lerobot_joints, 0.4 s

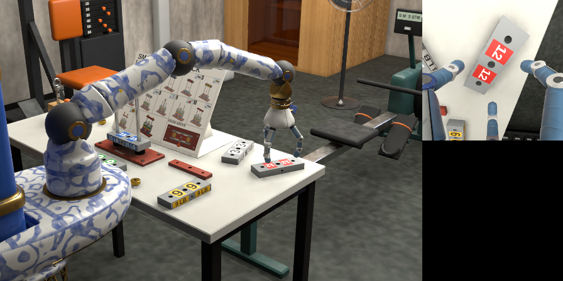R joints 11 63 -22 49 21 71 84, 651 -207 67, -1 1 -100, -37 -93 0, 98, tips 0 -57 146, 49 28 147, -49 28 147. Torso joints 513. Base. Camera -659 -1139 773, 68 63 -39, 68 -74 0
{"j1.pos": 10.5, "j2.pos": 63.2, "j3.pos": -22.0, "j4.pos": 49.2, "j5.pos": 20.7, "j6.pos": 71.4, "j7.pos": 83.7, "grip.pos": 69, "thumb_x.pos": 0.0, "thumb_y.pos": -57.2, "thumb_z.pos": 146.4, "index_x.pos": 49.2, "index_y.pos": 28.4, "index_z.pos": 146.6, "middle_x.pos": -49.4, "middle_y.pos": 28.1, "middle_z.pos": 146.6, "t1.pos": 512.6, "forward.pos": 0.0, "left.pos": 0.0, "turn_left.pos": 0.0}

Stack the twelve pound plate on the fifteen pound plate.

{"j1.pos": 11.3, "j2.pos": 65.3, "j3.pos": -22.4, "j4.pos": 46.3, "j5.pos": 21.1, "j6.pos": 71.8, "j7.pos": 85.7, "grip.pos": 69, "thumb_x.pos": 0.0, "thumb_y.pos": -57.3, "thumb_z.pos": 146.5, "index_x.pos": 49.3, "index_y.pos": 29.0, "index_z.pos": 146.2, "middle_x.pos": -49.4, "middle_y.pos": 28.1, "middle_z.pos": 146.5, "t1.pos": 512.6, "forward.pos": 0.0, "left.pos": 0.1, "turn_left.pos": 0.0}
